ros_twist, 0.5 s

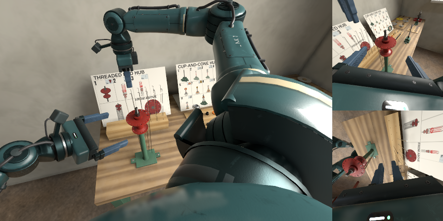R 476 -387 354, 1 1 -100, 76 -65 0, 22. L 373 -209 314, -17 -92 -34, -94 25 -21, 110. Base. Head -55 43. Camera 76 -68 658, 42 -60 -68, -82 -57 0

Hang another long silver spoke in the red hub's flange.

right_twist: {linear: {x: 0.135, y: -0.045, z: -0.101}, angular: {x: -0.02, y: 0.03, z: 0.00}}
right_gripper: {position: 0.022}
left_twist: {linear: {x: 0.000, y: 0.000, z: 0.000}, angular: {x: 0.00, y: 0.00, z: 0.00}}
left_gripper: {position: 0.110}
cmd_vel: {linear: {x: 0.000, y: 0.000}, angular: {z: 0.000}}
head: {pan: 0.00, tilt: 0.00}
